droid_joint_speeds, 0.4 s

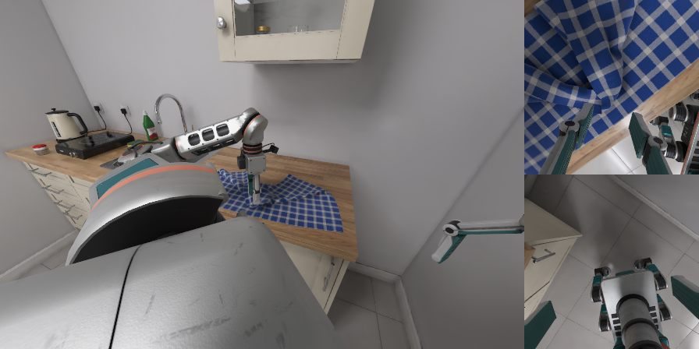R joints 118 5 -87 93 -102 115 -129, 416 44 1132, 0 0 -100, 0 -100 0, 144. L joints 113 112 -96 128 -138 135 -38, 276 576 988, 0 0 -100, -8 -100 0, 51. Torso joints 282. Camera 87 82 1392, 35 78 -51, 91 -41 0

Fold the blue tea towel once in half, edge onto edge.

[0.00, 0.00, 0.00, 0.00, 0.00, 0.00, 0.00, 0.00, -0.02, 0.00, 0.04, -0.01, 0.00, 0.02, -0.02, 0.65, 0.000]
